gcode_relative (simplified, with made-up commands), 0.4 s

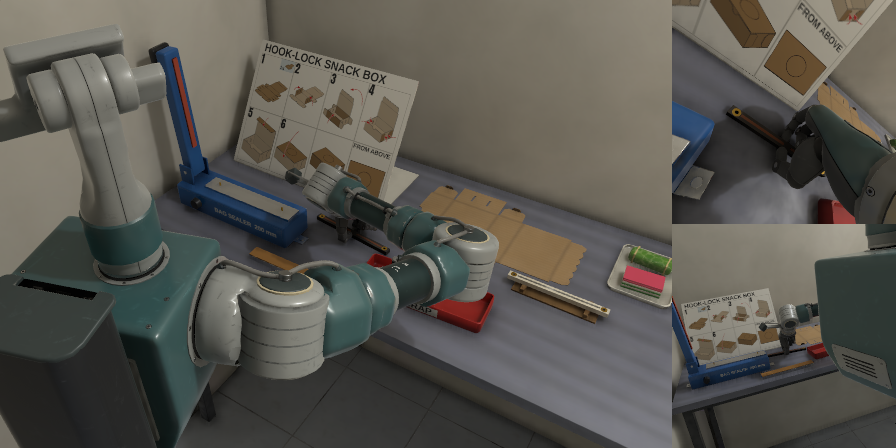R 622 -120 -2, 1 0 -100, 91 -40 0, 3, tips 19 33 106, 20 58 108, 6 45 63, -10 43 56, -22 41 51. Camera -384 -351 860, 75 20 -63, 25 -97 -1

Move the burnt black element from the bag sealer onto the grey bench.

G91 G1 X0.0 Y0.1 Z0.0 A0.0 B0.0 C0.0 S6.8
M100 (thumb) -0.7 -9.1 3.4
M100 (index) -1.1 11.0 5.2
